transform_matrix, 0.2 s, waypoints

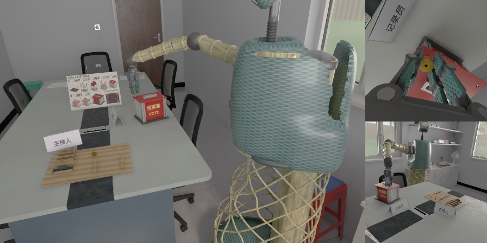R 944 -542 214, 1 0 -100, -51 -86 0, 23. Base. Camera 115 1123 780, 25 -88 -41, -97 -26 -3
matrix: 0.860 -0.510 0.009 0.944 -0.510 -0.860 -0.004 -0.542 0.010 -0.001 -1.000 0.214; gripper: 0.023
base: 0.000 0.000 0.000

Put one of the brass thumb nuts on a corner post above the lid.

matrix: 0.860 -0.510 0.009 0.944 -0.510 -0.860 -0.004 -0.543 0.010 -0.001 -1.000 0.210; gripper: 0.000
